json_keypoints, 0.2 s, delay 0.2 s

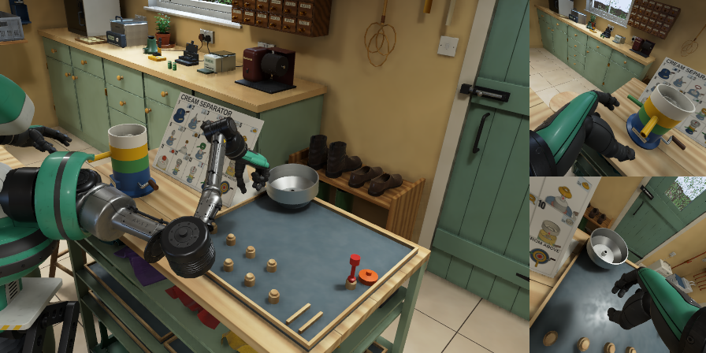R 285 -598 159, 1 -1 -100, 56 -83 1, 28, tips 15 26 124, 24 68 125, 7 68 125, -10 40 66, -22 39 60. L 494 -13 172, 8 -81 -58, -100 -10 1, 86, tips 15 4 124, 24 -97 125, 6 -97 126, -10 -41 66, -22 -39 60. Base. Camera -787 -567 738, 89 -6 -45, -4 -100 5
{"right": {"points": [283.8, -597.5, 278.6, 271.2, -578.5, 158.4, 298.0, -617.9, 158.8], "thumb": [14.7, 25.6, 123.9], "index": [23.8, 68.2, 125.4], "middle": [6.5, 68.3, 125.1], "ring": [-10.1, 40.0, 66.4], "little": [-21.5, 39.2, 60.0]}, "left": {"points": [484.6, 84.9, 241.3, 440.8, -17.7, 172.3, 546.5, -7.5, 171.7], "thumb": [15.2, 3.9, 124.4], "index": [23.7, -97.1, 125.4], "middle": [6.1, -97.4, 125.6], "ring": [-10.1, -40.6, 65.8], "little": [-21.7, -38.7, 59.9]}, "base": [0.0, 0.0, 0.000]}

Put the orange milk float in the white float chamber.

{"right": {"points": [228.6, -677.9, 255.7, 220.4, -657.0, 135.4, 238.4, -701.6, 136.0], "thumb": [14.5, 25.4, 123.9], "index": [23.9, 68.4, 125.4], "middle": [6.5, 68.5, 125.2], "ring": [-10.1, 40.0, 66.8], "little": [-21.0, 38.4, 59.6]}, "left": {"points": [484.7, 84.6, 241.3, 440.7, -18.0, 172.3, 546.6, -7.8, 171.7], "thumb": [15.0, 4.7, 124.4], "middle": [5.9, -97.5, 125.6], "ring": [-10.1, -40.7, 65.8], "little": [-21.4, -38.7, 59.9]}, "base": [0.0, 0.1, 0.000]}
